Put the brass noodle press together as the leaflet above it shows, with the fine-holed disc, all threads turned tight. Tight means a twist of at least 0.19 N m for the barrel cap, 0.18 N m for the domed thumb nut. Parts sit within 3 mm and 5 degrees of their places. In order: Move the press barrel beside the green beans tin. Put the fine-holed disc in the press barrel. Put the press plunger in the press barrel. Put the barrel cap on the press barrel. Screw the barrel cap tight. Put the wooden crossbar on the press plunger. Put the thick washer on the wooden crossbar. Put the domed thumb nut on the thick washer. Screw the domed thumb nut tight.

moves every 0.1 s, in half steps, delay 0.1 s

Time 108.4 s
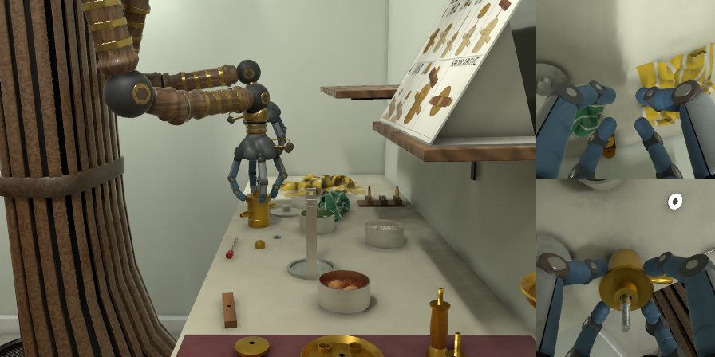C511 R491583610500600500402500482070t500456679i545500679m500545680r455500679e421505533 L503560683526595516438504578044t500532679i532500679m500469679r468500679e381497661

R498504499500554500500t500516493i478500490m500476489r522500490
R498504499499562498500i477501490m499476490r523500490
R498504499499564498500t500516494i478501491r522500491
R498502499500564500500
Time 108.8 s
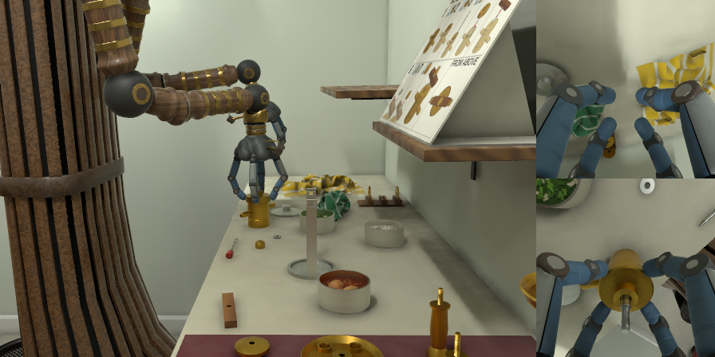C511 R491583610500600499404501526067t500457678i543500678m500543678r457500678e421505533 L503560683526595516438504578044t500532679i532500679m500469679r468500679e381497661

R498502499500564500500
R498504499500564500500
R498504499502564499500
R498504499502564499500
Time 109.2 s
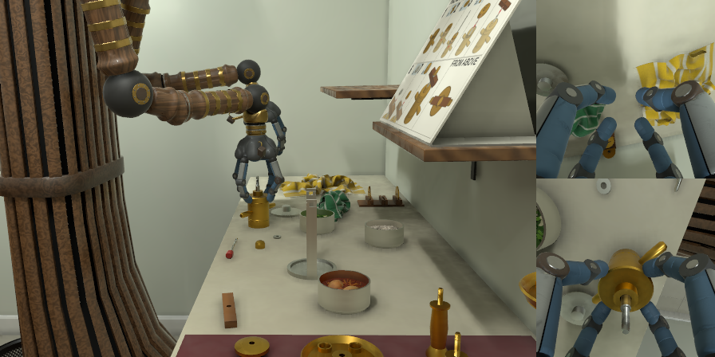C511 R491583610500600500428500569067t500457678i544500678m500543678r457500678e421505533 L503560683526595516438504578044t500532679i532500679m500469679r468500679e381497661

R498504499500564500500
R498504499500564500500
R498504499500566500500
R498504499500566500500
